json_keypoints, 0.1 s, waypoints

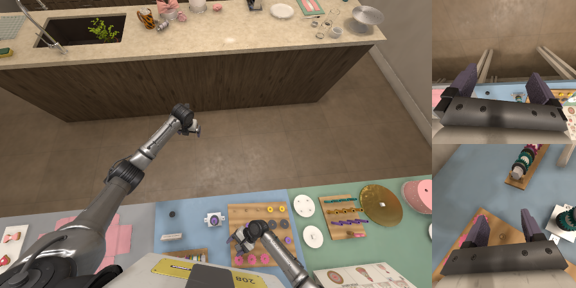R 27 -113 109, -62 52 -59, 64 77 0, 61. L 543 202 273, 0 0 -100, 0 -100 0, 94. Base. Camera 215 8 1002, 36 5 -93, 15 -99 0
{"right": {"points": [101.8, -175.5, 179.4, 1.3, -144.1, 109.1, 53.0, -82.0, 109.4]}, "left": {"points": [542.6, 201.9, 392.6, 542.6, 144.8, 272.6, 542.5, 258.8, 272.6]}, "base": [0.0, 0.0, 0.000]}

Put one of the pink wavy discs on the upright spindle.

{"right": {"points": [41.3, -207.3, 164.4, -61.2, -175.0, 97.4, -9.6, -112.7, 97.2]}, "left": {"points": [541.9, 202.0, 392.6, 541.9, 145.0, 272.6, 541.8, 259.0, 272.6]}, "base": [-0.1, 0.2, 0.000]}
